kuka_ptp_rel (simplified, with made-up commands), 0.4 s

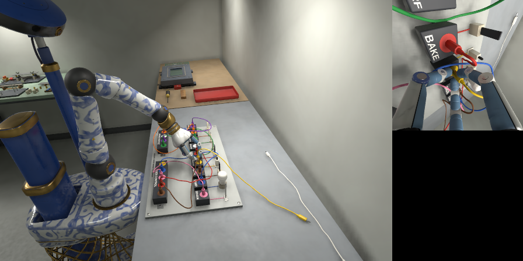R joints -61 -1 -32 136 -59 39 114, 447 60 71, 54 -31 -78, 59 -52 62, 13, tips 0 -21 146, 11 1 144, -12 0 144. Torso joints 432. Base. Camera 413 -753 702, 4 85 -52, 99 -9 -7

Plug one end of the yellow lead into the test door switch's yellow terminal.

PTP_REL {A1 -0.01, A2 -0.06, A3 0.02, A4 0.03, A5 -0.03, A6 0.05, A7 0.03}
GRIP(24.8)
SET_thumb({thumb_x 0.0, thumb_y 6.1, thumb_z 0.2})
SET_index({index_x 28.7, index_y 9.4, index_z 8.8})
SET_middle({middle_x -30.4, middle_y 8.3, middle_z 9.3})
